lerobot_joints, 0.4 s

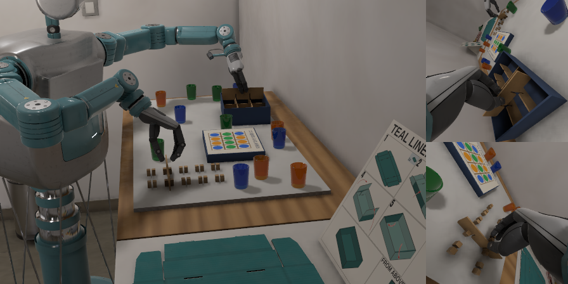R joints 91 37 -84 124 46 -86 51, 488 -107 80, 14 -25 -96, 87 50 0, 14, tips 15 32 124, 21 61 126, 5 61 125. L joints 82 88 -73 77 128 -66 -89, 475 539 99, 30 8 -95, -45 89 -7, 0, tips 15 -39 124, 21 -52 125, 4 -54 125. Torso joints 268. Base. Camera 1133 -1312 613, -37 87 -34, 93 38 -3
{"right_j1.pos": 90.8, "right_j2.pos": 36.8, "right_j3.pos": -84.1, "right_j4.pos": 124.2, "right_j5.pos": 45.8, "right_j6.pos": -85.8, "right_j7.pos": 51.1, "right_grip.pos": 14, "right_thumb_x.pos": 15.4, "right_thumb_y.pos": 32.4, "right_thumb_z.pos": 124.2, "right_index_x.pos": 21.5, "right_index_y.pos": 61.2, "right_index_z.pos": 125.7, "right_middle_x.pos": 4.5, "right_middle_y.pos": 61.4, "right_middle_z.pos": 125.1, "left_j1.pos": 81.7, "left_j2.pos": 88.0, "left_j3.pos": -72.6, "left_j4.pos": 76.7, "left_j5.pos": 127.8, "left_j6.pos": -66.0, "left_j7.pos": -88.8, "left_grip.pos": 0, "left_thumb_x.pos": 14.9, "left_thumb_y.pos": -39.4, "left_thumb_z.pos": 123.9, "left_index_x.pos": 20.9, "left_index_y.pos": -52.1, "left_index_z.pos": 125.1, "left_middle_x.pos": 4.1, "left_middle_y.pos": -53.8, "left_middle_z.pos": 125.2, "t1.pos": 268.3, "forward.pos": 0.0, "left.pos": 0.0, "turn_left.pos": 0.0}

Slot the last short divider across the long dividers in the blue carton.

{"right_j1.pos": 89.2, "right_j2.pos": 36.9, "right_j3.pos": -85.0, "right_j4.pos": 124.0, "right_j5.pos": 43.7, "right_j6.pos": -84.9, "right_j7.pos": 51.4, "right_grip.pos": 14, "right_thumb_x.pos": 15.5, "right_thumb_y.pos": 32.9, "right_thumb_z.pos": 124.3, "right_index_x.pos": 21.4, "right_index_y.pos": 61.2, "right_index_z.pos": 125.6, "right_middle_x.pos": 4.6, "right_middle_y.pos": 61.0, "right_middle_z.pos": 125.2, "left_j1.pos": 79.9, "left_j2.pos": 88.1, "left_j3.pos": -73.6, "left_j4.pos": 76.5, "left_j5.pos": 130.0, "left_j6.pos": -63.7, "left_j7.pos": -91.1, "left_grip.pos": 0, "left_thumb_x.pos": 16.4, "left_thumb_y.pos": -50.2, "left_thumb_z.pos": 120.4, "left_index_x.pos": 20.2, "left_index_y.pos": -43.2, "left_index_z.pos": 121.5, "left_middle_x.pos": 4.3, "left_middle_y.pos": -50.1, "left_middle_z.pos": 123.5, "t1.pos": 268.3, "forward.pos": -0.1, "left.pos": 0.2, "turn_left.pos": 0.0}
